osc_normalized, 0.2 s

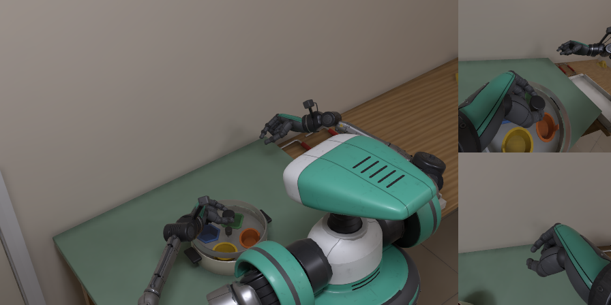R 622 -244 1000, 16 83 -53, 98 -19 1, 5, tips 15 32 124, 16 62 126, 6 43 74, -10 40 66, -21 39 60. L 425 53 993, -21 -79 -57, -97 26 0, 17, tips 15 -24 124, 15 -68 125, 7 -45 63, -10 -43 56, -22 -42 51. Base. Camera -604 763 2286, 62 -44 -65, -59 -81 -2

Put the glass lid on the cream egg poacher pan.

[0.000, 0.000, 0.000, 0.000, 0.000, 0.000, 0.89, 0.000, 0.000, 0.000, 0.000, 0.000, 0.000, 0.000, 0.000, 0.000, 0.000, 0.000, 0.000, 0.000, 0.000, 0.000, 0.011, -0.001, -0.008, 0.028, 0.044, 0.000, 0.96, 0.000, 0.000, 0.000, 0.000, 0.000, 0.000, 0.000, 0.000, 0.000, 0.000, 0.000, 0.000, 0.000, 0.000, 0.000, 0.000, 0.000, 0.000]
